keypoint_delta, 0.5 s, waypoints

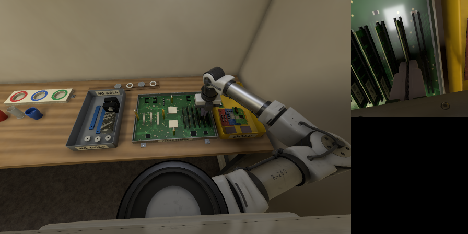R 144 555 419, 0 100 0, 100 0 6, 2. Base. Head -2 54. Camera 1411, 0 81 58, 100 0 0

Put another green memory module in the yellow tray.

R507451511514501503505499502 B500500500
